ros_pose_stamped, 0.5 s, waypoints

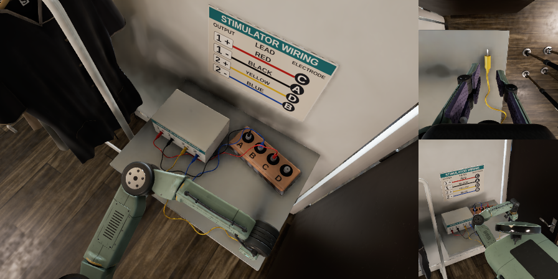R 562 -358 60, 0 0 -100, -99 14 0, 28. Base. Camera 441 -267 1020, 39 19 -90, 44 -90 0
pose: {position: {x: 0.5623, y: -0.3576, z: 0.0601}, orientation: {x: 0.655, y: -0.756, z: -0.002, w: 0.001}}
gripper: {position: 0.0280}
base: {forward: 0.0000, left: 0.0000, turn_left: 0.000}

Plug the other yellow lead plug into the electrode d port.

pose: {position: {x: 0.5635, y: -0.3584, z: 0.0199}, orientation: {x: 0.654, y: -0.756, z: -0.002, w: 0.001}}
